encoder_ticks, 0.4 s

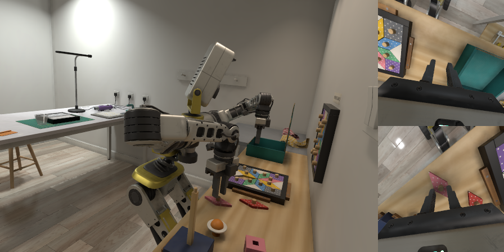R joints 139 62 -124 140 111 -81 90, 278 -216 840, 0 0 -100, 35 94 0, 28. L joints 124 68 -92 129 119 -105 73, 293 250 922, 0 0 -100, -16 99 0, 28. Torso joints 224. Base. Camera 486 -866 1214, -46 86 -23, 87 49 9
3627,2755,633,3639,3316,1128,3072,28,3457,2826,1003,3515,3401,859,2884,28,224,0,0,2048

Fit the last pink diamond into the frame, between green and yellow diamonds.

3590,2749,629,3648,3277,1145,3084,28,3457,2826,1003,3515,3402,858,2884,28,224,0,0,2048
